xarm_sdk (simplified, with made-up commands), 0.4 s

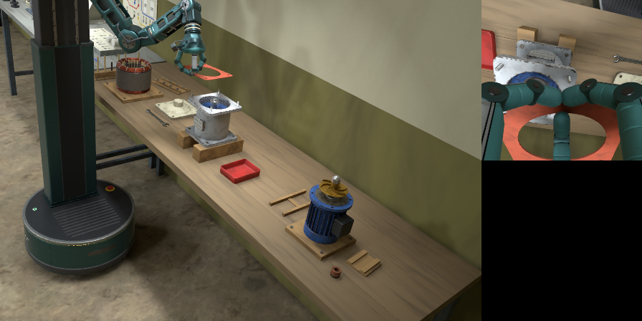R 452 275 324, 0 0 -100, -95 32 0, 12, tips 0 -8 136, 7 4 137, -23 13 138. Base. Camera 1871 -697 986, -64 58 -51, 61 78 13
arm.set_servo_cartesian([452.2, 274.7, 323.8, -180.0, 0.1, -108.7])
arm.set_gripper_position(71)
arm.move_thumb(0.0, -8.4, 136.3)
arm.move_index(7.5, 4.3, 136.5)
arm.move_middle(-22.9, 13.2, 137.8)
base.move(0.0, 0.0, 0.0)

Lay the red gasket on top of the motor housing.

arm.set_servo_cartesian([475.0, 285.0, 301.6, -180.8, 1.7, -113.9])
arm.set_gripper_position(1)
arm.move_thumb(0.0, -7.3, 135.3)
arm.move_index(4.5, 2.3, 134.5)
arm.move_middle(-16.9, 10.2, 134.7)
